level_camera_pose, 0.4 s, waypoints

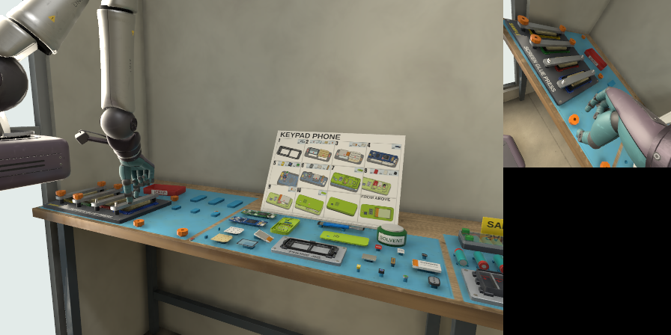R -325 235 865, -1 100 1, -1 -1 100, 24, tips 14 20 124, 16 73 125, 6 43 74, -10 41 66, -22 39 60. Base. Camera 1130, 0 17 99, 100 -2 0
R419559466499600501499499600024t500500500i500500500m500500500r500500500l500500500 B500500500

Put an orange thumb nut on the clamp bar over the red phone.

R454563455500600500492500600023
